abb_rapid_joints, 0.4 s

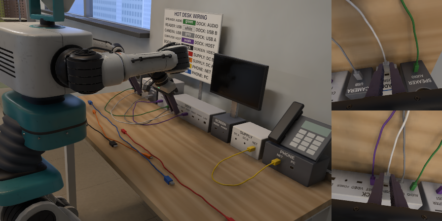R joints 93 7 -107 71 -112 69 -96, 636 -34 810, 49 -9 -87, 19 98 0, 16. L joints 91 40 -106 64 89 -47 17, 706 304 810, 49 -9 -86, 19 98 0, 16. Torso joints 277. Base. Camera -362 -906 1284, 69 64 -34, 70 -71 6
T_ROB_R: MoveAbsJ [92.8,7.0,-107.4,71.3,-112.4,68.7,-96.3], vmax, fine, tool0;
T_ROB_R: g_MoveTo 15.8;
T_ROB_L: MoveAbsJ [91.2,39.5,-106.4,63.7,89.2,-47.2,16.6], vmax, fine, tool0;
T_ROB_L: g_MoveTo 15.8;
Set_torso [276.6];
Set_base [0.0,0.0,0.0];

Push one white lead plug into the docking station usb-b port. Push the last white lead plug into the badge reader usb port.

T_ROB_R: MoveAbsJ [92.2,5.7,-107.0,66.8,-111.5,67.8,-99.4], vmax, fine, tool0;
T_ROB_R: g_MoveTo 0.0;
T_ROB_L: MoveAbsJ [90.5,36.9,-105.4,59.6,90.3,-47.8,14.7], vmax, fine, tool0;
T_ROB_L: g_MoveTo 0.0;
Set_base [0.1,0.1,0.0];
